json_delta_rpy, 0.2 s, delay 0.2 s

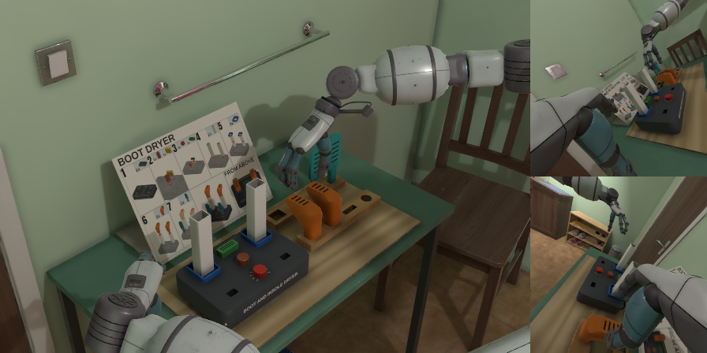R 757 -291 206, -2 9 -100, 50 86 6, 73, tips 21 11 153, 30 104 155, 6 105 155. L 867 247 213, 18 -38 -91, -38 82 -42, 119, tips 22 14 152, 30 -130 154, 6 -130 154. Base. Camera 271 1013 1183, 34 -74 -58, -91 -42 0

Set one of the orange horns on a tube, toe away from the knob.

{"right": {"position": {"x": 0.5, "y": -0.2, "z": -12.2}, "rotation": {"roll": -1.0, "pitch": -0.3, "yaw": 2.9}}}
